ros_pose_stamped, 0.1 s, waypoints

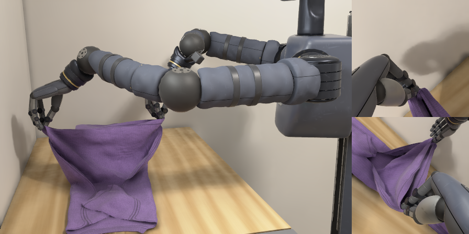R 470 85 959, 0 0 -100, 91 42 0, 0, tips 13 42 124, 21 45 124, 2 49 126, -13 47 122, -27 49 109. L 770 200 959, 19 7 -98, -97 -13 -20, 0, tips 13 -43 124, 21 -47 125, 2 -50 127, -13 -47 122, -28 -49 110. Base. Camera 263 1206 1226, 14 -96 -23, -99 -14 -2
right_pose: {position: {x: 0.4698, y: 0.0847, z: 0.9594}, orientation: {x: -0.539, y: -0.842, z: 0.000, w: 0.001}}
right_gripper: {position: 0.0000}
right_thumb: {thumb_x: 0.0125, thumb_y: 0.0417, thumb_z: 0.1244}
right_index: {index_x: 0.0213, index_y: 0.0453, index_z: 0.1240}
right_middle: {middle_x: 0.0020, middle_y: 0.0487, middle_z: 0.1257}
right_ring: {ring_x: -0.0130, ring_y: 0.0474, ring_z: 0.1219}
right_little: {little_x: -0.0273, little_y: 0.0491, little_z: 0.1091}
left_pose: {position: {x: 0.7698, y: 0.1996, z: 0.9589}, orientation: {x: -0.750, y: 0.654, z: -0.052, w: 0.090}}
left_gripper: {position: 0.0000}
left_thumb: {thumb_x: 0.0128, thumb_y: -0.0434, thumb_z: 0.1243}
left_index: {index_x: 0.0209, index_y: -0.0474, index_z: 0.1247}
left_middle: {middle_x: 0.0024, middle_y: -0.0496, middle_z: 0.1265}
left_ring: {ring_x: -0.0129, ring_y: -0.0469, ring_z: 0.1219}
left_little: {little_x: -0.0276, little_y: -0.0485, little_z: 0.1096}
base: {forward: 0.0000, left: 0.0000, turn_left: 0.000}

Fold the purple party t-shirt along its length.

right_pose: {position: {x: 0.4717, y: 0.0815, z: 0.9625}, orientation: {x: -0.535, y: -0.845, z: 0.000, w: 0.001}}
right_thumb: {thumb_x: 0.0195, thumb_y: 0.0750, thumb_z: 0.1070}
right_index: {index_x: 0.0184, index_y: 0.0297, index_z: 0.1160}
right_middle: {middle_x: 0.0048, middle_y: 0.0386, middle_z: 0.1207}
right_little: {little_x: -0.0272, little_y: 0.0490, little_z: 0.1091}
left_pose: {position: {x: 0.7702, y: 0.1977, z: 0.9606}, orientation: {x: -0.750, y: 0.654, z: -0.052, w: 0.090}}
left_thumb: {thumb_x: 0.0191, thumb_y: -0.0760, thumb_z: 0.1068}
left_index: {index_x: 0.0189, index_y: -0.0298, index_z: 0.1158}
left_middle: {middle_x: 0.0054, middle_y: -0.0379, middle_z: 0.1200}
left_little: {little_x: -0.0275, little_y: -0.0485, little_z: 0.1096}
base: {forward: 0.0000, left: 0.0000, turn_left: -0.001}
